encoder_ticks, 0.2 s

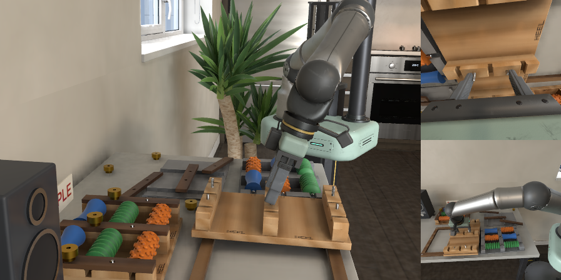R joints -49 61 -42 64 19 63 77, 658 258 86, 15 -28 -95, 87 49 0, 70. Torso joints 478. Base. Camera 1411 676 409, -77 -58 -26, -61 80 2
1491,2744,1573,2778,2270,2759,2927,70,478,0,0,2048

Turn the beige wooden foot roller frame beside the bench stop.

1488,2741,1572,2784,2269,2757,2927,60,479,0,0,2048
